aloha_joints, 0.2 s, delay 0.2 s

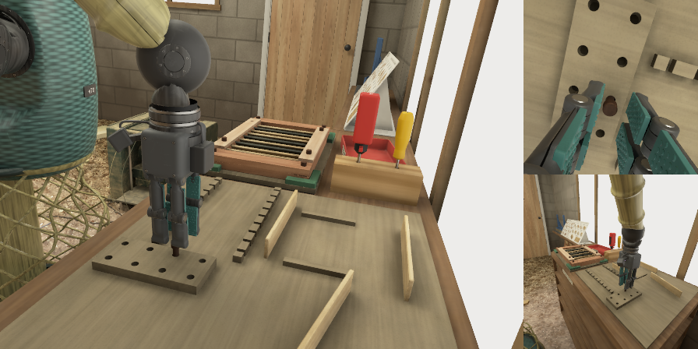R joints 163 41 -12 119 -52 -44 27, 564 -508 70, 0 0 -100, 22 98 0, 24. Torso joints 523. Base. Camera 693 -976 344, -3 93 -36, 100 6 7
[2.847, 0.722, -0.212, 2.077, -0.915, -0.776, 0.477, 0.21, 0.523, 0.000, 0.000, 0.000]

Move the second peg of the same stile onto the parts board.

[2.858, 0.631, -0.096, 2.156, -0.855, -0.788, 0.591, 0.27, 0.523, 0.000, 0.000, 0.000]
